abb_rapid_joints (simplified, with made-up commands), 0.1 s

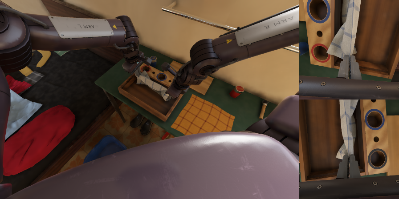R joints -40 132 27 137 -44 -13 122, 415 -211 104, 37 7 -93, 62 -76 19, 2. L joints 110 -7 -127 68 -49 28 31, 571 -83 104, 12 -15 -98, -62 76 -19, 2. Torso joints 669. Base. Camera 121 -21 584, 49 -14 -86, -27 -96 0
T_ROB_R: MoveAbsJ [-40.1,131.9,27.5,136.9,-44.0,-12.7,122.0], v10, fine, tool0;
T_ROB_R: g_MoveTo 2.2;
T_ROB_L: MoveAbsJ [110.4,-6.9,-126.9,67.7,-48.6,27.9,31.5], v10, fine, tool0;
T_ROB_L: g_MoveTo 2.0;
Set_torso [669.0];
Set_base [0.0,0.0,0.0];

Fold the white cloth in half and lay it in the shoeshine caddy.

T_ROB_R: MoveAbsJ [-46.0,133.5,28.6,137.2,-40.6,-14.9,123.8], v300, fine, tool0;
T_ROB_R: g_MoveTo 0.0;
T_ROB_L: MoveAbsJ [109.2,-5.6,-128.1,70.7,-49.7,26.7,31.4], v300, fine, tool0;
T_ROB_L: g_MoveTo 0.0;
Set_base [-0.1,0.0,0.0];
